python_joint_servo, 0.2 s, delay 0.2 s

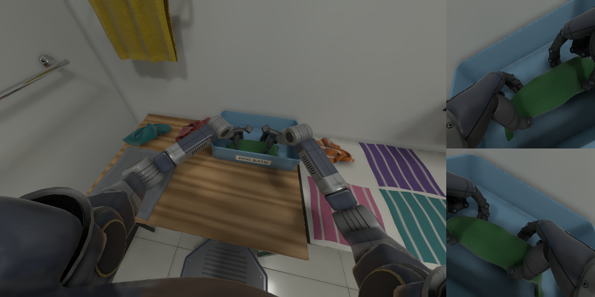R joints 31 46 -61 77 36 -64 31, 604 -106 41, -6 26 -96, 100 6 -4, 65, tips 15 7 124, 24 87 125, 7 87 125, -10 40 66, -22 39 60. L joints 20 50 -66 73 34 -61 44, 600 19 34, -6 -26 -96, -100 9 4, 61, tips 15 -9 125, 24 -85 125, 7 -85 125, -10 -40 66, -21 -39 60. Torso joints 504. Base. Head 10 52. Camera 108 13 618, 61 11 -79, 17 -98 0
right.servo_j([0.540, 0.808, -1.056, 1.347, 0.636, -1.114, 0.545])
right.gripper.move(0.065)
right.move_thumb(0.015, 0.007, 0.124)
right.move_index(0.024, 0.087, 0.125)
right.move_middle(0.007, 0.087, 0.125)
right.move_ring(-0.010, 0.040, 0.066)
right.move_little(-0.022, 0.039, 0.060)
left.servo_j([0.353, 0.880, -1.154, 1.281, 0.590, -1.059, 0.775])
left.gripper.move(0.061)
left.move_thumb(0.015, -0.009, 0.125)
left.move_index(0.024, -0.085, 0.125)
left.move_middle(0.007, -0.085, 0.125)
left.move_ring(-0.010, -0.040, 0.066)
left.move_little(-0.021, -0.039, 0.060)
torso.move(0.504)
base.move(0.000, 0.000, 0.000)
head.move(0.176, 0.906)

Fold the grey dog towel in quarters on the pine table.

right.servo_j([0.526, 0.861, -1.025, 1.379, 0.663, -1.186, 0.563])
right.gripper.move(0.066)
right.move_thumb(0.015, 0.006, 0.124)
right.move_ring(-0.010, 0.041, 0.066)
left.servo_j([0.356, 0.939, -1.149, 1.320, 0.633, -1.122, 0.795])
left.gripper.move(0.062)
left.move_thumb(0.015, -0.008, 0.125)
head.move(0.178, 0.904)
